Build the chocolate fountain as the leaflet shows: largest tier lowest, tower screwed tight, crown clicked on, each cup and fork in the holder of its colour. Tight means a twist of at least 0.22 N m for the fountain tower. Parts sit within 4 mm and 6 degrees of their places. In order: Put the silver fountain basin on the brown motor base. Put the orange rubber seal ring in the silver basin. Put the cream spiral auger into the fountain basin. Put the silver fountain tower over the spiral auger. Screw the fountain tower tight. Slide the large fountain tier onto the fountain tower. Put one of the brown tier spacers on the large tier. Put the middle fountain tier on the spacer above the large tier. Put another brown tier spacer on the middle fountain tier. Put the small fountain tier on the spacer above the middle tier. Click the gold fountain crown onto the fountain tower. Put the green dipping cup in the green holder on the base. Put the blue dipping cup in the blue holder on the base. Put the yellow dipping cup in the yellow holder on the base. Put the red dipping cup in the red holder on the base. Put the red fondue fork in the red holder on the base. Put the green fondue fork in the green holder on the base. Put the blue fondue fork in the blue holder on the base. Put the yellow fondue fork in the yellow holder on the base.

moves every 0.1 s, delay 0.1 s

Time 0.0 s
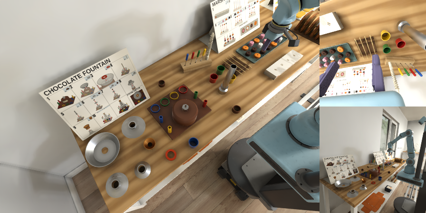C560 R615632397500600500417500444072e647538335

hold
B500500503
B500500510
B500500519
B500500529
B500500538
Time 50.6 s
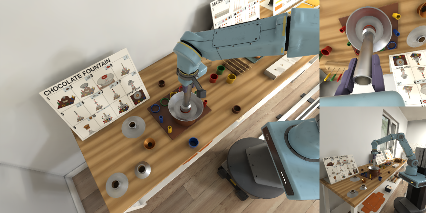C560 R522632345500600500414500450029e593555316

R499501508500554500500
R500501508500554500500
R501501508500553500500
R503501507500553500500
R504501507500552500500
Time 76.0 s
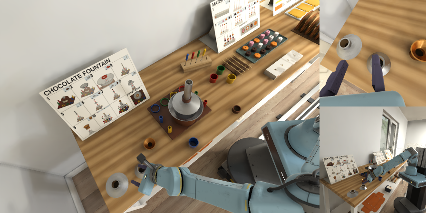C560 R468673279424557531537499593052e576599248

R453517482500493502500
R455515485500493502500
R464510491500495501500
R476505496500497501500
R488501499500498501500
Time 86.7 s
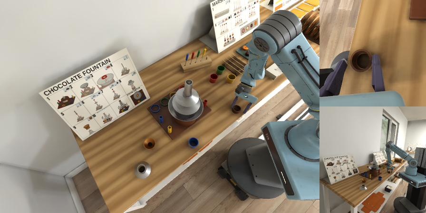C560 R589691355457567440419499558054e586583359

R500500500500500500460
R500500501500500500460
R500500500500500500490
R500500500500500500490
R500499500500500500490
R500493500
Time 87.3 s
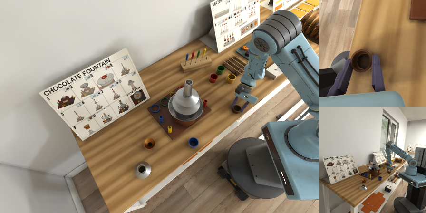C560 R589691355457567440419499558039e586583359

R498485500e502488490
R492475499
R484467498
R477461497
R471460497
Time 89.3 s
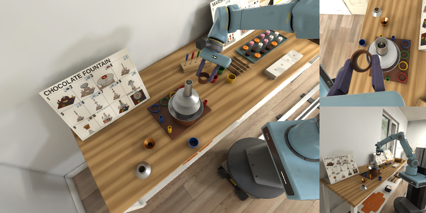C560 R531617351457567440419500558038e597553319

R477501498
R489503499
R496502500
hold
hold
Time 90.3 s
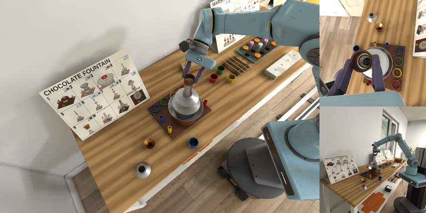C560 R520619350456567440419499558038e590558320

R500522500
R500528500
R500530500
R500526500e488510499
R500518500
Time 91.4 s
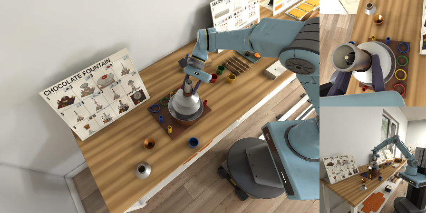C560 R520637350456567440419499558038e583564321

R500502500501500500513
hold
hold
hold
hold
R500498501
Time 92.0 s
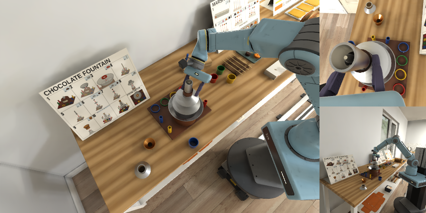C560 R520638350456568441419499558052e583565321

R501496504
R504491509
R507484515
R507475515
R504467508
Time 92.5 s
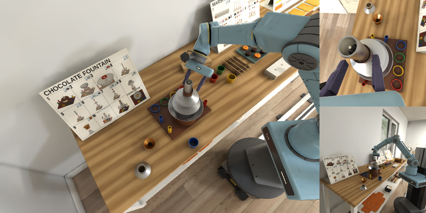C560 R522632355456568441419499559052e585563323

R495466493500500499503
R484470478500500499503
R475482466
R471496461501500500500
R469507459
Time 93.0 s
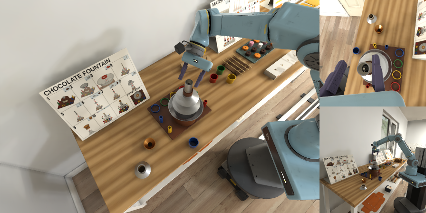C560 R515618346457568441419499558055e589559318

R470515459
R471520460500500500500e483515475
R471523460
R472526462
R473528463501500500500
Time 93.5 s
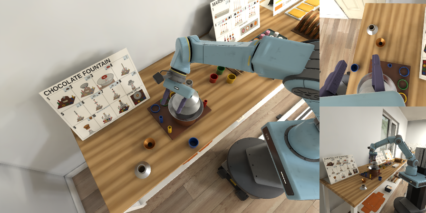C560 R498628324457569441419499558055e580566306

R473529464
R474530465
R475532467
R475534466
R476536466500500500500
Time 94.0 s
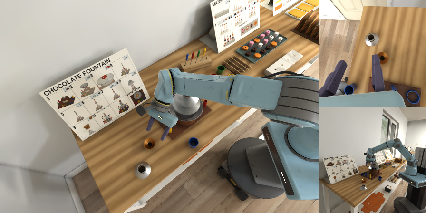C560 R483644306458569442419499558055e570578296

R477537469
R478539471501500500500e483535483
R479541472
R482543474
R484545480500501500500
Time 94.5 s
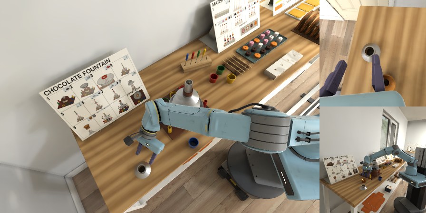C560 R470665289458570442418499558055e561595287

R488540486
R493531491501500500500
R497519497
R499508499500500500500
hold
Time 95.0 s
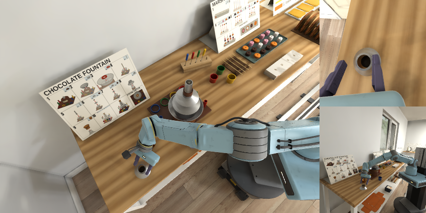C560 R466682283458571443419499558055e556610286

hold
R501504501
R501509500
R502512500
R502510499
R502508500
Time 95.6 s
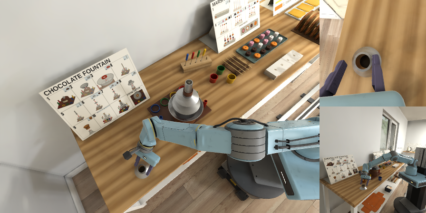C560 R466685283458571443419499558055e555611286

R501506499
hold
hold
R500500500500500500460
R500500500500500500460
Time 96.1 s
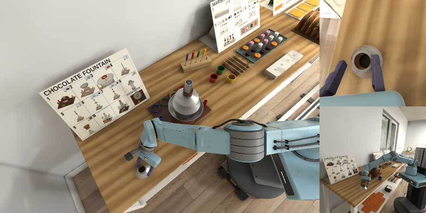C560 R467687283458571443419499558055e555613286

R500500500500500500460
R500500500500500500460
R500500500500500500490
R500500500500500500490
R500499501500500500490
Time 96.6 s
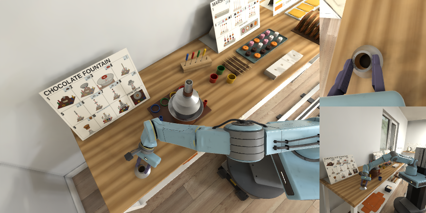C560 R467687283458571443418499558038e555613286

R500493501
R501484501
R505473505e505482498
R509464511e508474499
R514458518
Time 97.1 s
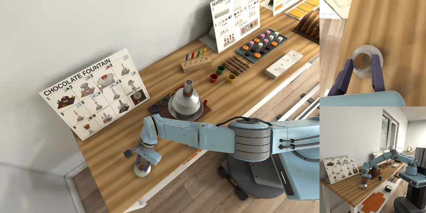C560 R468679285458571443419499558038e556608285

R517458523
R519459526
R520459528
R521459529
R521460530
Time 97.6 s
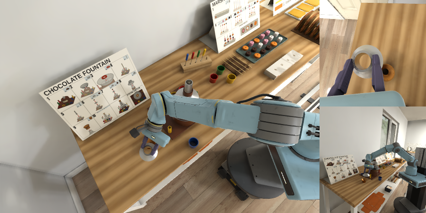C560 R478656297458571443419499558038e564589289

R521461529
R521462530e516475513
R522463530
R523464530
R523465532
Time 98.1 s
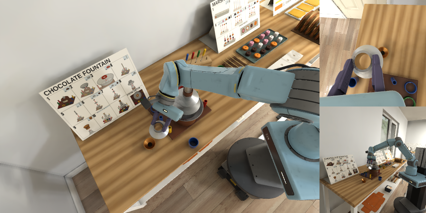C560 R491636313458571443419499558038e573573297

R524466533
R524467533
R525468535
R526472536
R527476537
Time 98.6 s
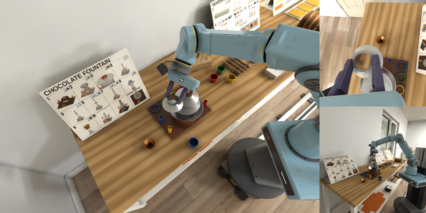C560 R505618331458571443419499558038e584562306

R528483539
R527492538
R522501530
R515505520
R507504509
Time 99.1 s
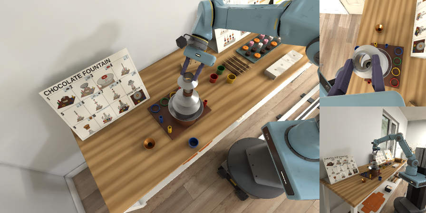C560 R519612349458570443419499558038e592557317

hold
hold
hold
R500503500
R500507499
R500510499
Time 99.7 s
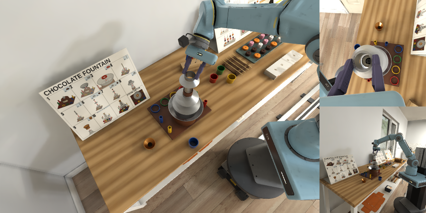C560 R520613350458571443419499558038e592557318

R500513500
R500519500
R500524500e490508498
R500523500
R500519500
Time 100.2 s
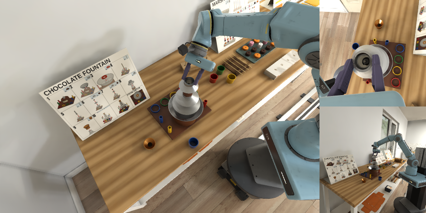C560 R520622350458571443419499558038e589559318

R500512500
R500508500
hold
hold
hold
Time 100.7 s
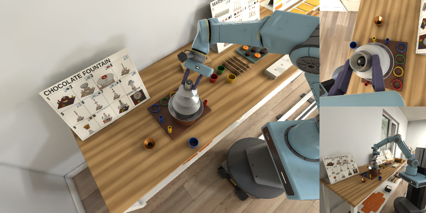C560 R520628350458570443419499558038e586561319

R500501500500500500514
R500501500500500500513
R500501500
hold
R500499501
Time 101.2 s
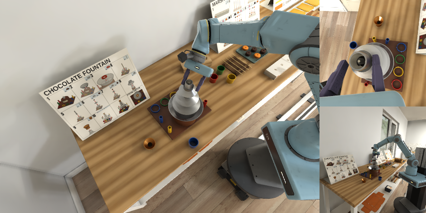C560 R520629350458570443419499558051e586561319

R501496504
R503491509
R507484514
R505478513501500499500
R498474504502501499500
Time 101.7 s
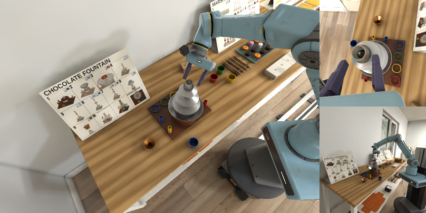C560 R522624354458571443419499558051e588560321

R486479491502502499520
R474491477502502498500
R466506470503502498500
R466517468503503498500
R468525470503503498500
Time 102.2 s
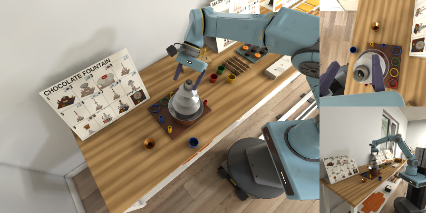C560 R510619345459575447421499561071e586561315

R469531472503503498500
R471535473503503498500e477523477
R473537475503503498500
R474538476504502498500
R475539477504502498500
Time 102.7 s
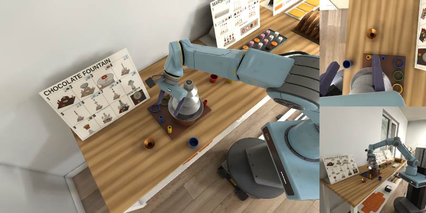C560 R494637331460579454424500565071e574572304

R476540477503503498500
R476542479503503498500
R478543480503503498500
R479545480503503498500
R480545482503503497500
